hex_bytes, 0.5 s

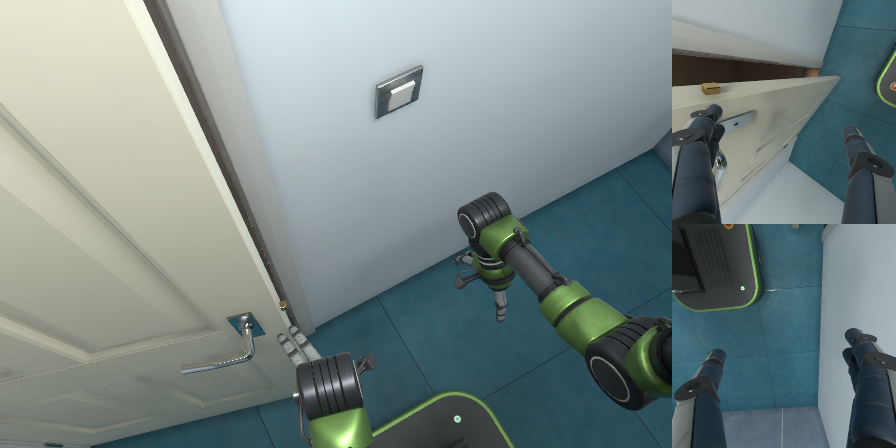R 274 1117 352, 0 100 0, -47 0 88, 126, tips 0 -75 146, 12 74 147, -12 74 147. L -73 933 149, -34 82 46, 49 57 -66, 126, tips 0 75 145, 12 -74 147, -12 -74 147. Camera 1920, -3 91 41, 100 3 0

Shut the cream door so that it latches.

8018007FA80080080000080080080080080080080080080045258591CA6B6F06FC000800800800800800800800800800
